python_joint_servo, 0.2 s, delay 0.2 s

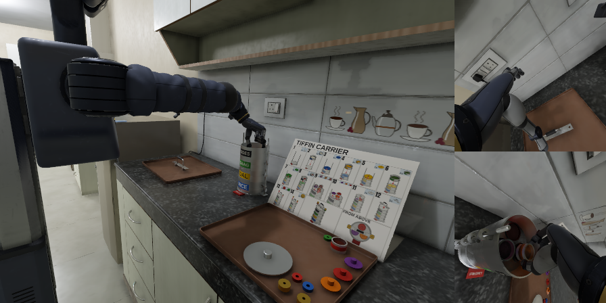R joints 89 -4 -96 44 52 -92 68, 690 -58 208, -15 -31 -94, 90 -43 0, 22, tips 15 21 124, 15 72 125, 6 44 63, -11 42 56, -22 42 51. L joints 76 70 -63 106 63 -66 36, 590 356 317, 17 0 -98, -98 3 -17, 96, tips 15 37 106, 21 -130 107, 4 -131 108, -13 -131 105, -30 -124 84. Torso joints 792. Base. Camera -26 -742 426, 61 76 -23, 78 -62 4
right.servo_j([1.548, -0.071, -1.675, 0.770, 0.916, -1.600, 1.187])
right.gripper.move(0.022)
right.move_thumb(0.015, 0.021, 0.124)
right.move_index(0.015, 0.072, 0.125)
right.move_middle(0.006, 0.044, 0.063)
right.move_ring(-0.011, 0.042, 0.056)
right.move_little(-0.022, 0.042, 0.051)
left.servo_j([1.333, 1.226, -1.096, 1.857, 1.105, -1.146, 0.625])
left.gripper.move(0.096)
left.move_thumb(0.015, 0.037, 0.106)
left.move_index(0.021, -0.130, 0.107)
left.move_middle(0.004, -0.131, 0.108)
left.move_ring(-0.013, -0.131, 0.105)
left.move_little(-0.030, -0.124, 0.084)
torso.move(0.792)
base.move(0.000, 0.000, 0.000)

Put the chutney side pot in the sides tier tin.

right.servo_j([1.527, -0.077, -1.679, 0.755, 0.904, -1.584, 1.192])
right.gripper.move(0.007)
right.move_thumb(0.015, 0.030, 0.123)
right.move_index(0.016, 0.064, 0.124)
right.move_ring(-0.011, 0.043, 0.056)
right.move_little(-0.021, 0.041, 0.051)
left.move_ring(-0.013, -0.131, 0.104)
left.move_little(-0.030, -0.125, 0.084)
